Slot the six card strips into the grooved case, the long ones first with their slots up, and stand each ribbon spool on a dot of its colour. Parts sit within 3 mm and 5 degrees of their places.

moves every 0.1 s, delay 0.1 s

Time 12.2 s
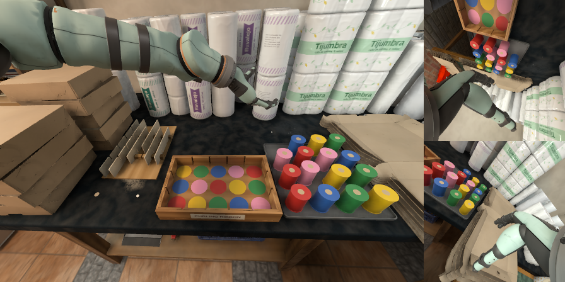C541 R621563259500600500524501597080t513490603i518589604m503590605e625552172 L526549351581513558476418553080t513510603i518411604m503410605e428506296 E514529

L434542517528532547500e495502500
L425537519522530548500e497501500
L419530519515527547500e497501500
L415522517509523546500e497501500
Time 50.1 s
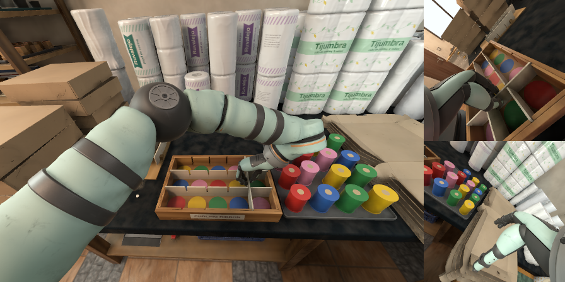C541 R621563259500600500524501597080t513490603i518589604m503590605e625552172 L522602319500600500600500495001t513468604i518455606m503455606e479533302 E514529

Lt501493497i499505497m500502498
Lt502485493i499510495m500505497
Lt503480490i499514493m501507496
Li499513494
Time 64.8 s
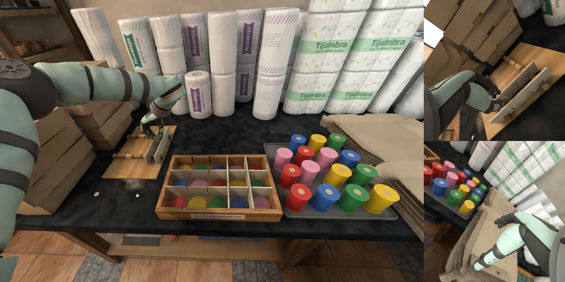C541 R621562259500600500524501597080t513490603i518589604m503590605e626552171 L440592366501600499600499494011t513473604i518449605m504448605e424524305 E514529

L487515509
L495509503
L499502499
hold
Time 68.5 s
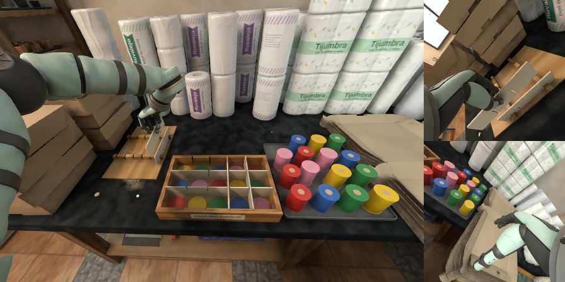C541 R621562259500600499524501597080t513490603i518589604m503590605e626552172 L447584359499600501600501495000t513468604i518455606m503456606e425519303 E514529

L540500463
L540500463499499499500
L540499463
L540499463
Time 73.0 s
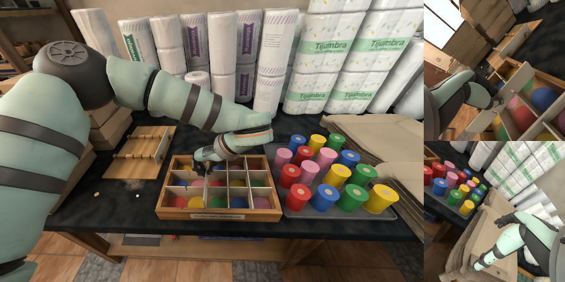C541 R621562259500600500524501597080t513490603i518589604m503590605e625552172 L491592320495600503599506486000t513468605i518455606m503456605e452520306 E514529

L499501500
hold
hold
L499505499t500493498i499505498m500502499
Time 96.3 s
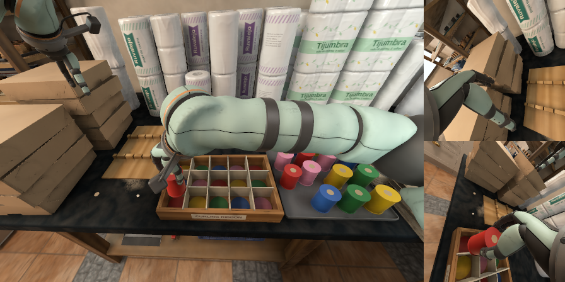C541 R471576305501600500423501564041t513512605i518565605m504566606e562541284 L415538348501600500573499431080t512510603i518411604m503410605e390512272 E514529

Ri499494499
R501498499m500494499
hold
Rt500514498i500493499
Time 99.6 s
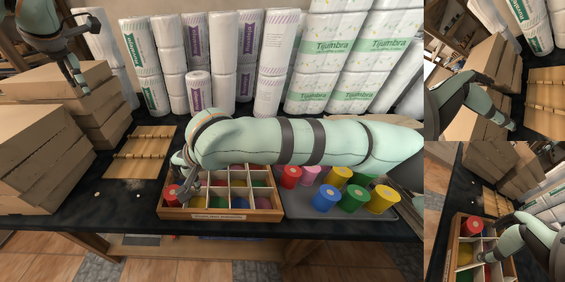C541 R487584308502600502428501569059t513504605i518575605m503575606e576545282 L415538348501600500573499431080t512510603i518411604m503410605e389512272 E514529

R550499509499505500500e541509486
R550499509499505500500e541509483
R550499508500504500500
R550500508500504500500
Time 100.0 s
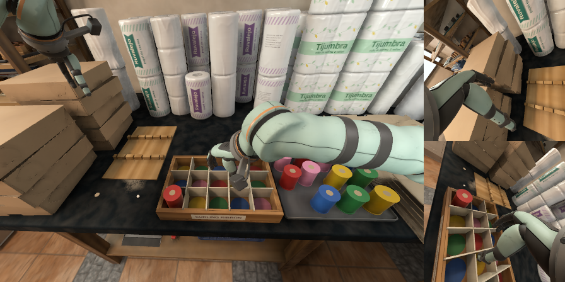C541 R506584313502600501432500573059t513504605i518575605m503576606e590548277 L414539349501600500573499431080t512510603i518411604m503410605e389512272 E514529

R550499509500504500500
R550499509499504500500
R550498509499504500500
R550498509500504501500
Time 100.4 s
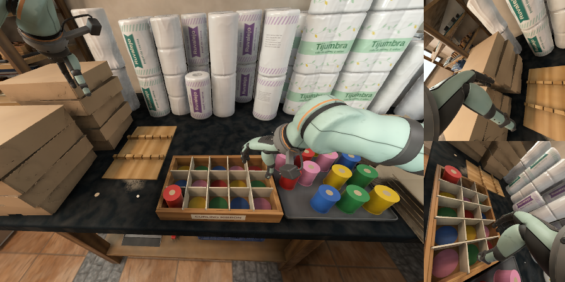C541 R528584317501600500437500577059t513504605i518575605m503575606e606550267 L414539349501600500573499431080t512510603i518411604m503410605e389512272 E514529

R549500509500504501500
R547505508500505500500
R539509506500504500500
R524512504
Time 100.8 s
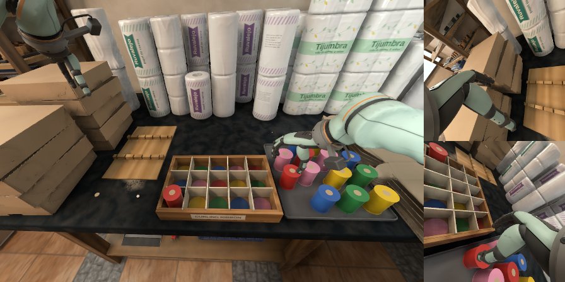C541 R549586321500600500442500581059t513504605i518575605m503576606e617551255 L414539349500600500573500431080t512510603i518411604m503410605e389512272 E514529

R512511502
R504505500
hold
hold
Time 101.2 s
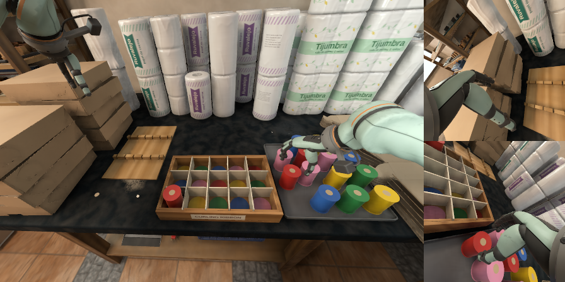C541 R554590322500600500442500582059t513504605i518575605m503576606e620554252 L414539349500600500573500431080t512510603i518411604m503410605e389512272 E514529

hold
hold
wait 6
R500507498
R499515497t500503500i500497500m500497500
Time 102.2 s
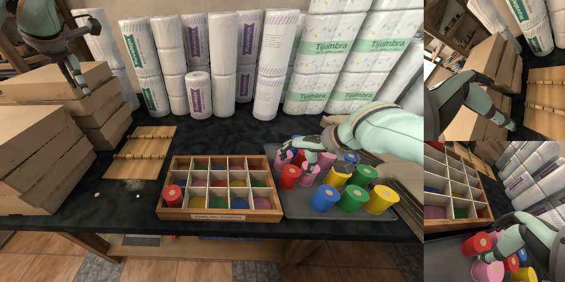C541 R554590322500600500442500582059t513504605i518575605m503576606e620554252 L414539349500600500573500431080t512510603i518411604m503410605e389512272 E514529

R499517497t500505500m500498499
R500515499t500519499i499488500m500494499
R501509499t500503500i500498500m500499500
Rt499497500i500501500m500499500
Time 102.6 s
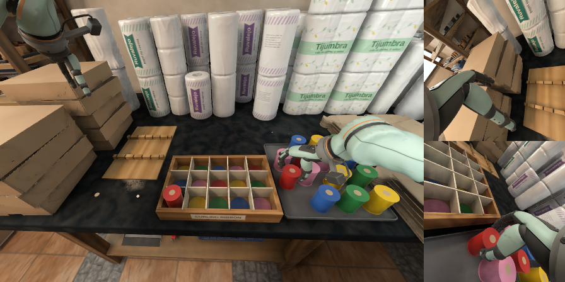C541 R553598322500600500442500582044t513513605i518569605m503571605e620558251 L414539349500600500573500431080t512510603i518411604m503410605e389512272 E514529

Rt499493500i500503500
R500499499t500502500i500497500m500497500
Ri500495500m500495500
hold
Rt500501500i500499500m501500500
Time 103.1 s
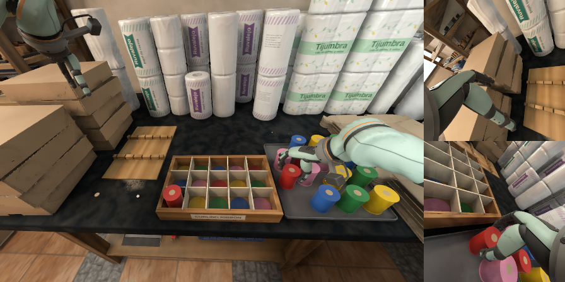C541 R554598322500600500442500582044t513511605i518568605m503568605e620559251 L414539349500600500573500431080t512510603i518411604m503410605e389512272 E514529

Rt501515498i500491499m500496500
Rt502531492i499481496m500491498
R500497499t504540485i499474493m500486497
R500488499t503534488i499476494m501487497
R499476499500499500500t503530491i499478495
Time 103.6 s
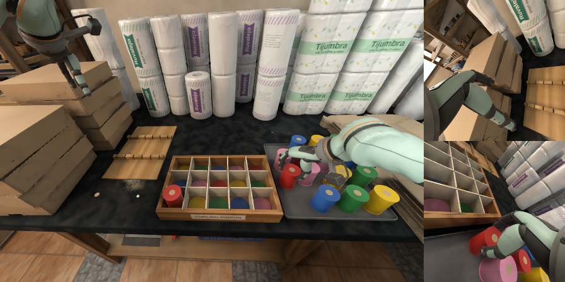C541 R553598322500600500442500582039t513515604i518566605m503568605e620559251 L414539349500600500573500431080t512510603i518411604m503410605e389512272 E514529

R494462498500497500500t502523494i499482497m501490498
R486454498500495500500t501516497i499487498m500493499
R473458498500493500500t500512498i500490499m500494499
R460467497500493500500t500509498i500493499m500496499
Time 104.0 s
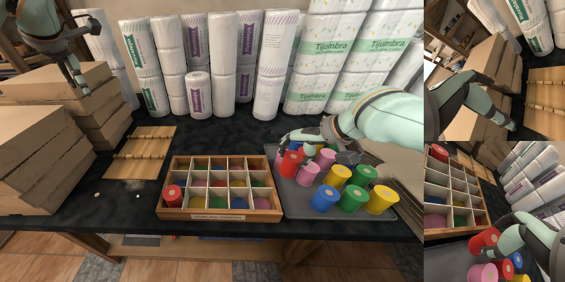C541 R547579322500600500437500577040t513513605i518566605m503567605e616549256 L414539349500600500573500431080t512510603i518411604m503410605e389512272 E514529

R451480497500493500500t500507499i500494499
R447491496500493500500t500506499i499496499m500497499
R446496496500494500500t500508499i499495499
R446498496501494500500t501514498i499492499m500495499
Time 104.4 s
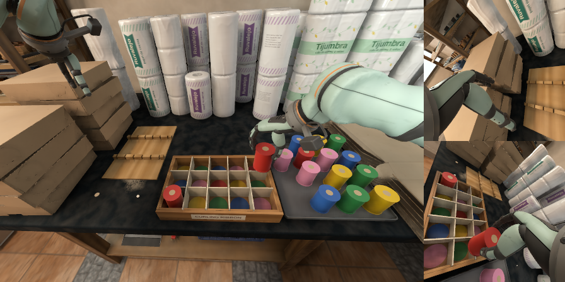C541 R527574321501600500430501571042t513512604i518566605m503567605e607545265 L414539349500600500573500431080t512510603i518411604m503410605e389512272 E514529

R447500496501494501500t501521496i500488498m501493499
R450501496500494501500t501525495i500485498m501492499
R463505496500496501500t501523495
R477507497t501521496i499486498
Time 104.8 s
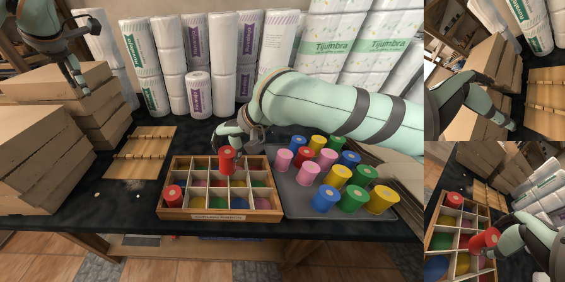C541 R503576319501600499424501564040t512514604i519566605m504567605e589544278 L414539349501600500573499431080t512510603i518411604m503410605e389512272 E514529

R490504498t501517497i499489498m500493499
Rt501513498i499491499m500494499
Rt501510499i499493499m500496499
Rt501508499i499495499
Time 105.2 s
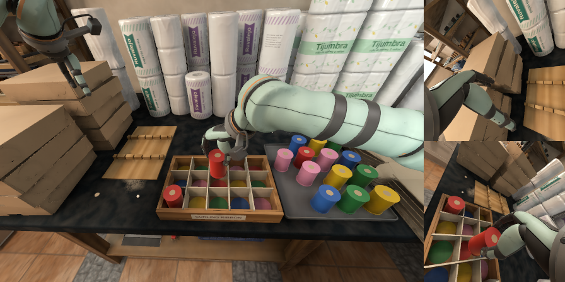C541 R500577319500600500424500564041t512513605i518566606m504567605e586545279 L414539349500600500573500431080t512510603i518411604m503410605e389512272 E514529

Rt501507499i499496499m500497499
Rt501508499i500495499
Rt501512498i500493499m500496499
Rt501518497i500489499m500494499
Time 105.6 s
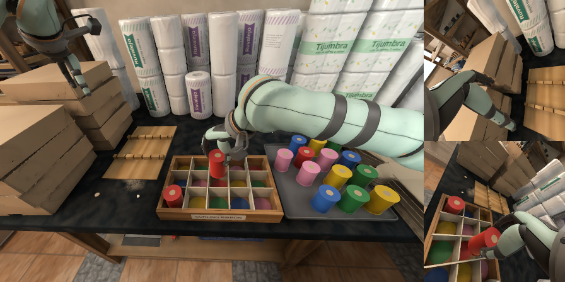C541 R500577319500600500424500564041t513512605i518566605m503567605e586545279 L414539349501600500573499431080t512510603i518411604m503410605e389512272 E514529

R501500499t501523495i499486498m500492499
R500507498
R499516497t501520496i499488498
R500526498t501517497i499489498m501494498
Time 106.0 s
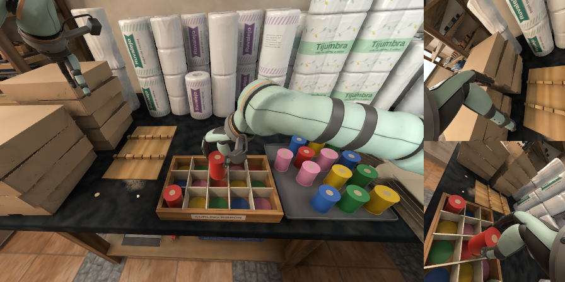C541 R500580319500600500424500564040t513513604i518565605m503567605e586546279 L414539349500600500573499431080t512510603i518411604m503410605e389512272 E514529

R500530499t501514498i500491499m501495499
R501526499t501511498i500493499m501496499
R501520498t500510499i500494499
R500514498t500509499m500496499
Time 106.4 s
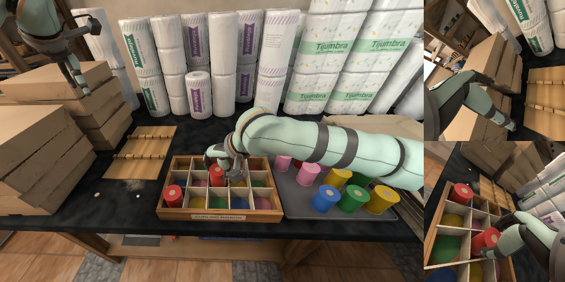C541 R499594319500600500424500564041t513512604i518566605m504567605e587556279 L414539349500600500573499431080t512510603i518411604m503410605e389512272 E514529

R500509498t500507499i499496499m500497499
Rt500502500i500499500m500499500
R501499499t501500500i500501500m500501500
Rt500499500i500502500m500502500
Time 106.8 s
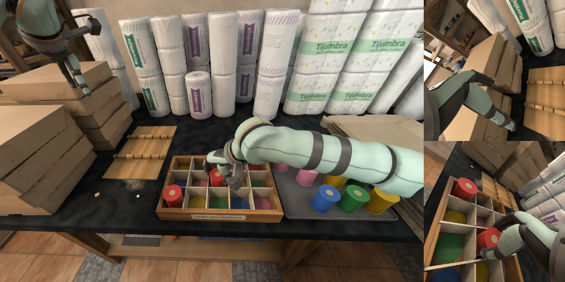C541 R499596319500600500423500564043t513511605i518566605m503567605e587558279 L414539349501600500573499431080t512510603i518411604m503410605e389512272 E514529

Rt500499500i500502500m500502500
Rt500498500i500502500m500503500
Rt500495500i500505500m500505500
Rm500503500
hold
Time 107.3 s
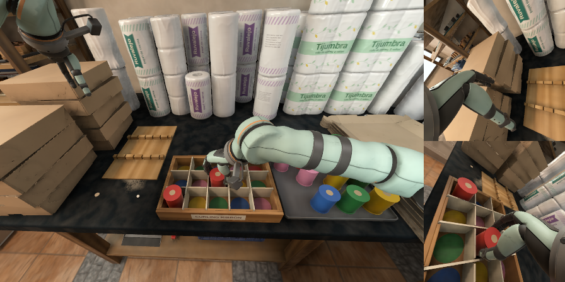C541 R499596319500600500424500564048t513509605i518569605m503571605e587558279 L414539349500600500573499431080t512510603i518411604m503410605e389512272 E514529

Rt500499500
R501497499t500497500i500503500m500503500
R501489499
R502481499500501500500
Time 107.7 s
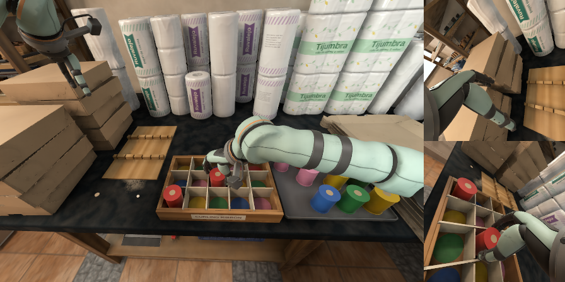C541 R499596319500600500424500564056t513505605i518574605m503574605e587557279 L414539349500600500573499431080t512510603i518411604m503410605e389512272 E514529

R505476500500504500500
R511475502501507500500
R523481507500511500500
R535489512500515500500
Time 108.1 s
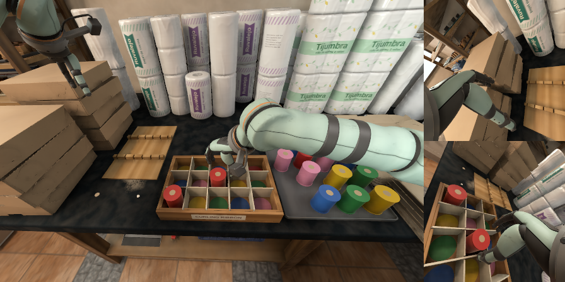C541 R505585321500600500431500572059t513504605i518575605m503575605e590549277 L414539349501600500573499431080t512510603i518411604m503410605e389512272 E514529

R545495515500516500500e524499487
R551498517500515500500
R552499518500515500500
R551498518500516499500
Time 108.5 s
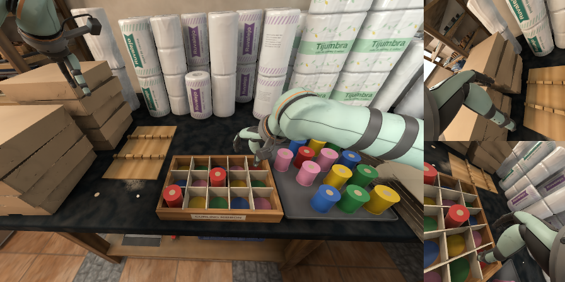C541 R523584328499600500448500585059t513504605i518575605m503575605e599549272 L414539349500600500573499431080t512510603i518411604m503410605e389512272 E514529

R551498518500516499500
R549499517501516500500
R542502515501515500500
R535506512500512499500
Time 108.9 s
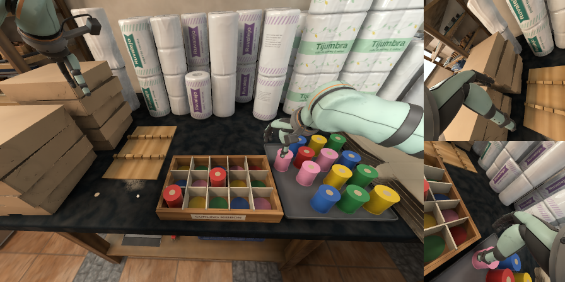C541 R545585336499600500470500595059t513504605i518575605m503575605e608548265 L414539349501600500573499431080t512510603i518411604m503410605e389512272 E514529

R524511508500506499500
R514513504
R507508501
hold
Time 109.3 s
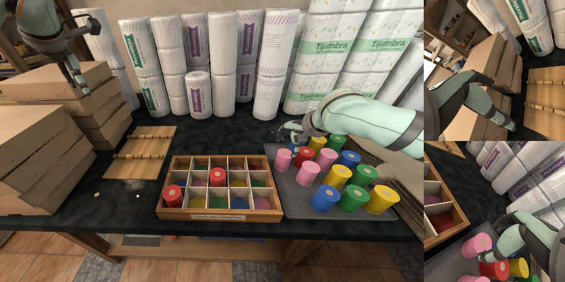C541 R555590340500600500478500597059t513504605i518575605m503575605e611551262 L414539349500600500573500431080t512510603i518411604m503410605e389512272 E514529

hold
hold
hold
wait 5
R500507498
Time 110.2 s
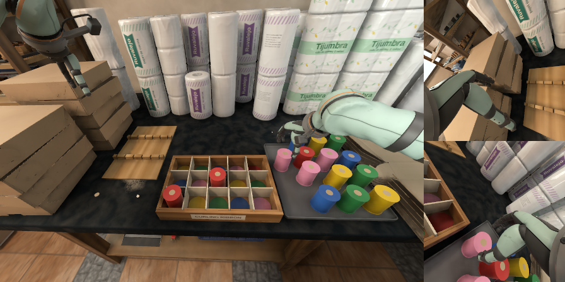C541 R555590340500600500478500597059t513504605i518575605m503575605e611551262 L414539349500600500573500431080t512510603i518411604m503410605e389512272 E514529

R500515497t500502500i500497500m500497500
R500517497t500505500i499496500m500498500
R500515498t501518499i499488500m500494500
R500509499t500503500i500498500m500499500
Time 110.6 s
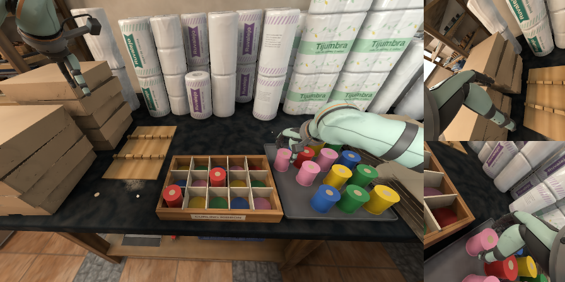C541 R554597339500600500478500598049t513509605i517570605m503572605e611555262 L414539349500600500573500431080t512510603i518411604m503410605e389512272 E514529

Rt500498500i500502500m500499500
R500499498500501500500t499493500
Rt499501500i500497500m500497500
Rt500504500i500495500m500495500
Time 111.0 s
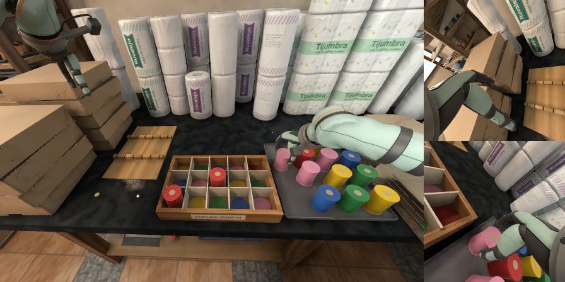C541 R554598339500600500479500598050t513508605i518571605m503571605e611555262 L414539349500600500573500431080t512510603i518411604m503410605e389512272 E514529

Rm500495500
Rt500500499i500499500m500499500
Rt501515498i500490499m500496499
Rt502531492i500481496m500490498
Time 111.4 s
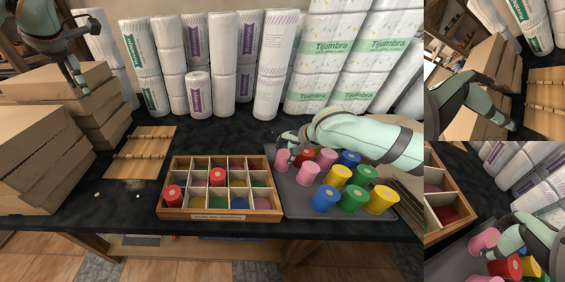C541 R554598339500600500479500598044t513510604i518567605m503568605e611555262 L414539349500600500573500431080t512510603i518411604m503410605e389512272 E514529

R501497499t504540486i499474492m500486496
R501488499500499500500t503535488i499476493m500487496
R499477499500498500500t503531491i499478495m501487497
R495465497500495500500t502524494i500483496m501490498
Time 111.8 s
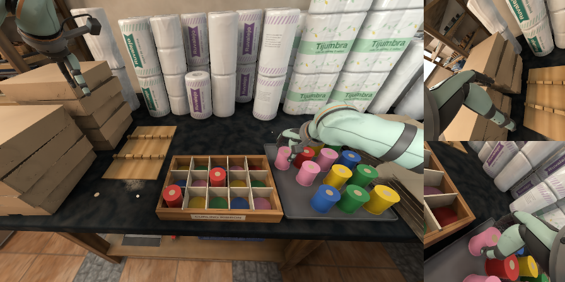C541 R554594339500600500477500597039t513514604i518565605m503567605e611553262 L414539349500600500573500431080t512510603i518411604m503410605e389512272 E514529

R489456495500493500500t501517497i500488498m501493499
R478458493500491500500t500513498i499491499m500495499
R467466490500490500500t500509498i499493499m500496499
R458478487500489501500t500508499i499495500m500497500
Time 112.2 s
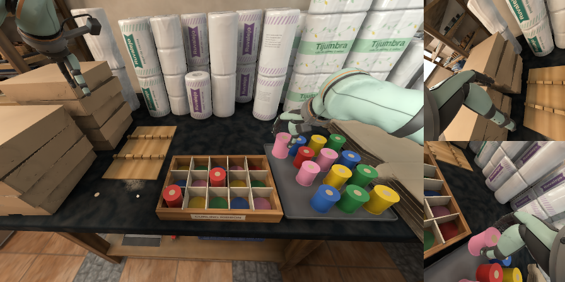C541 R545577337501600500465500593041t513512604i518565605m503567605e607544265 L414539349500600500573500431080t512510603i518411604m503410605e389512272 E514529

R453489485500489501500t500506500i500496500
R451495485500490500500t500508499i500495499
R450497485500491500500t501513499i500492499m501495499
R450498485500492501500t501516497i500490498m501494498
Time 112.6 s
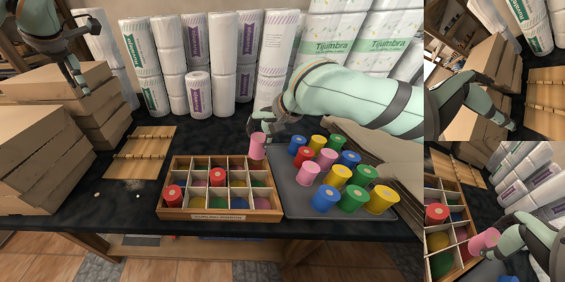C541 R523574330501600500450500587041t513512605i518565605m503567606e597542272 L414539349500600500573500431080t512510603i518411604m503410605e389512272 E514529

R451499484500492501500t501518497i499489498
R451498484500491500500t501517497m500494499
R451499485500491500500t501516497i499490498
R453500486501491501500t501515498i500491499
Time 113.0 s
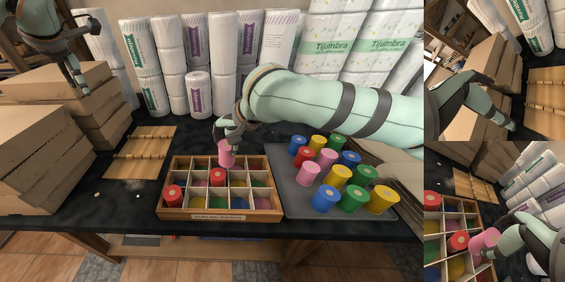C541 R500574324501600500439501579040t513512605i518565605m503566605e583541279 L414539349500600500573500431080t512510603i518411604m503410605e389512272 E514529

R457501486501491501500t501514498
R469504489500494501500i500492499m500495499
R481507493t501513498i499492499
R492504496t501512498i499493499
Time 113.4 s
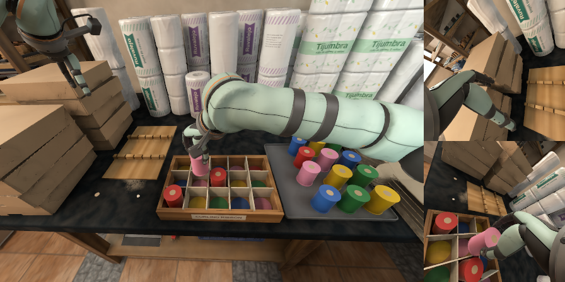C541 R486577320500600500432500574041t513512605i518565605m503566605e573542283 L415539349501600500573499431080t512510603i518411604m503410605e390512272 E514529

Rt501511499
Rm501496499
Rt500512498
Rt500514498i500492499m500495499
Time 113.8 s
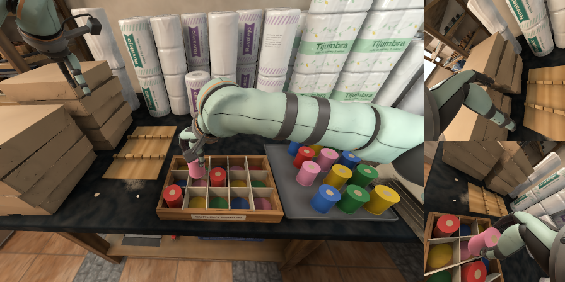C541 R485577320500600500433500574041t513512605i518565605m504566605e572542283 L414539349500600500573500431080t512510603i518411604m503410605e389512272 E514529

Rt501515498i500491499m500495499
hold
Rt501514498
R500501499t501512498i499492499
R499509499500500499500i499493499
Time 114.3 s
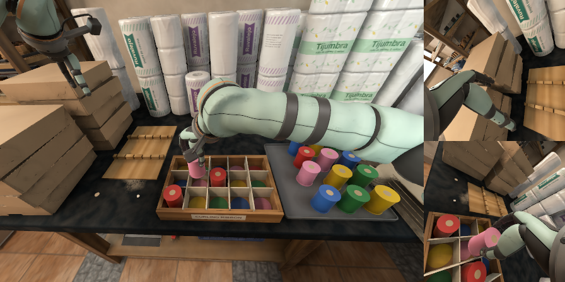C541 R485577320500600500433500574041t513512605i518565606m503566605e572542283 L414539349500600500573499431080t512510603i518411604m503410605e389512272 E514529

R499518498500500498500t500511499m500496499
R500527498
R500530499t500512498m500495499
R501526499t501514498i500492499
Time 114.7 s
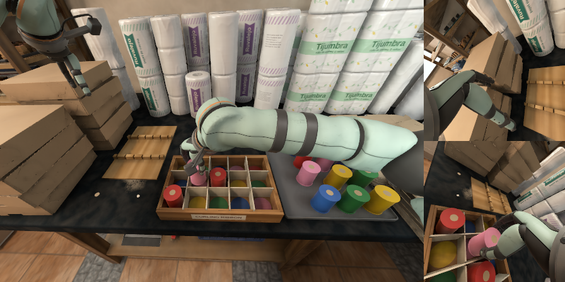C541 R484589320502600500433501574041t513512605i518565605m503566605e572549284 L414539349501600500573499431080t512510603i518411604m503410605e389512272 E514529

R501518498
R501512498m501495499
R501508498t500508499i499495499m500497499
Rt500501500i500499500m500499500
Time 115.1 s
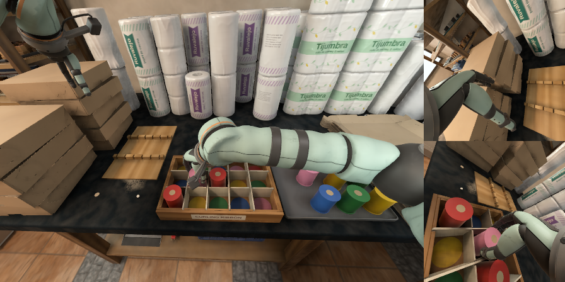C541 R485596320502600500433501574041t513512605i518565606m503566605e572553284 L414539349500600500573500431080t512510603i518411604m503410605e389512272 E514529

R500499499t500499500i500501500m500501500
Rt500499500i500502500m500502500
R501499499t500499500i500502500m500503500
Rt500498500i500503500m500503500
Rt500495500i500506500m500504500
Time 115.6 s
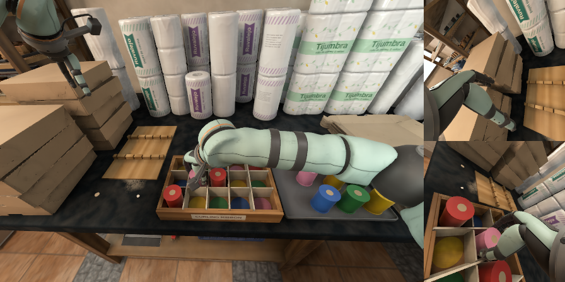C541 R484596320502600500433501574045t513510605i518567605m503569605e572554284 L414539349500600500573499431080t512510603i518411604m503410605e389512272 E514529

Rt500496500
hold
Ri500501500
R501495499t500497500i500503500m500504500
R501488499
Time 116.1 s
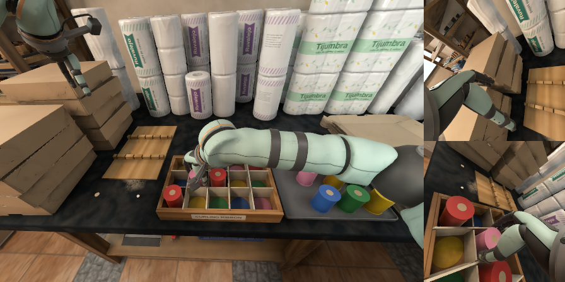C541 R484596320502600500433501574054t513506605i518573605m503572605e572554284 L414539349500600500573499431080t512510603i518411604m503410605e389512272 E514529

R501481498500501500500
R503477498500503500500
R510478497500506500500
R523481494500509500500
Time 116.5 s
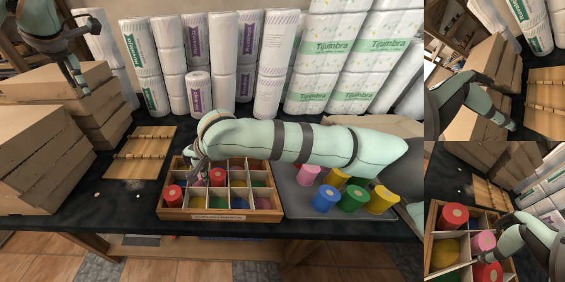C541 R486588320502600500435501576059t513503605i518575606m503576605e573547283 L414539349501600500573499431080t512510603i518411604m503410605e389512272 E514529

R535486492500512500500
R544493491500512500500
R549498490500512500500
R551499489500512500500
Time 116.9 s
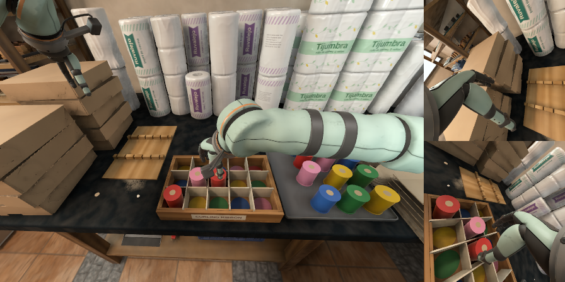C541 R499584317501600500447500585059t513503605i518575606m503576605e584543280 L415539349501600500573499431080t512510603i518411604m503410605e389512272 E514529

R551499489500512500500
R551499489500512500500
R551500489499512500500
R552499489499513499500
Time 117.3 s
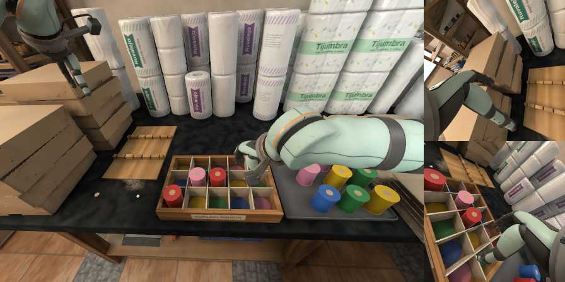C541 R524584312500600501466499594059t513503605i518575606m503576605e606540266 L414539349501600500573499431080t512510603i518411604m503410605e389512272 E514529

R552499489500513499500
R551499490500512500500
R550499490499512500500
R549500489499513500500
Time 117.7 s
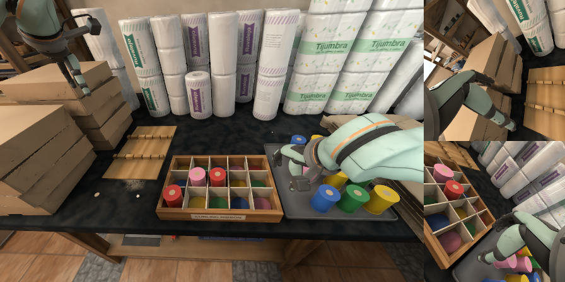C541 R543584309500600501482499598059t513503605i518575606m503576605e616539254 L414539349501600500573499431080t512510603i518411604m503410605e389512272 E514529

R546501490500513500500
R541504492500511499500
R533508493500508499500
R521512495
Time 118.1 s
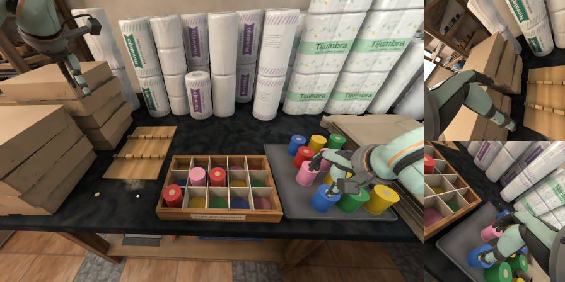C541 R565586305500600501502499600059t513503605i518575606m503576605e626538236 L414539349500600500573500431080t512510603i518411604m503410605e389512273 E514529

R511511497
R505505498
R501501499
hold
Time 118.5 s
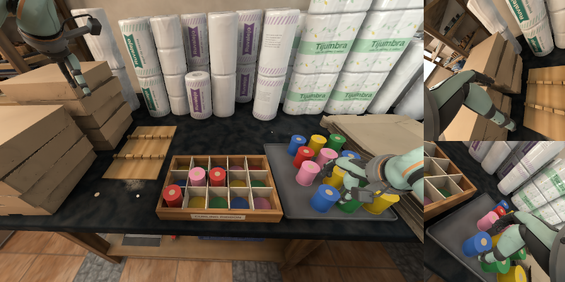C541 R570590304500600501504499600059t513503605i518575606m503576605e628539233 L414539349500600500573500431080t512510603i518411604m503410605e389512272 E514529

hold
hold
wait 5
R500506499500501500500
R500514499t500502500i500498500m500497500
